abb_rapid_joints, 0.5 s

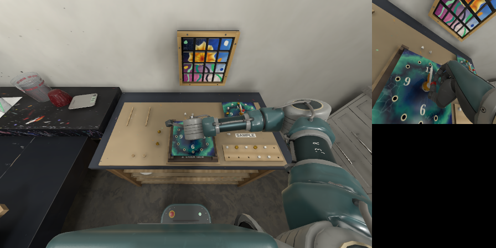R joints 77 33 -106 119 34 -87 110, 475 -41 893, 0 1 -100, 97 -26 0, 3, tips 18 34 106, 18 58 108, 7 45 63, -10 43 55, -22 42 50. Torso joints 743. Base. Head 0 54. Camera 126 -3 1455, 59 0 -81, 0 -100 0
MoveAbsJ [77.4,33.3,-105.6,118.6,33.7,-86.8,109.9], vmax, fine, tool0;
g_MoveTo 2.5;
Set_thumb [18.1,33.7,106.1];
Set_index [18.4,57.6,107.6];
Set_middle [6.6,44.9,62.9];
Set_ring [-10.3,42.8,55.5];
Set_little [-22.1,42.0,50.4];
Set_torso [743.0];
Set_base [0.0,0.0,0.0];
Set_head [-0.1,53.9];

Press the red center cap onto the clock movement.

MoveAbsJ [77.2,33.5,-105.7,118.2,33.6,-86.4,109.6], vmax, fine, tool0;
g_MoveTo 0.6;
Set_thumb [17.5,42.7,102.1];
Set_index [20.2,48.1,102.3];
Set_middle [6.6,44.9,62.8];
Set_ring [-10.4,43.1,55.1];
Set_little [-21.5,41.5,50.8];
Set_base [0.0,0.1,0.0];
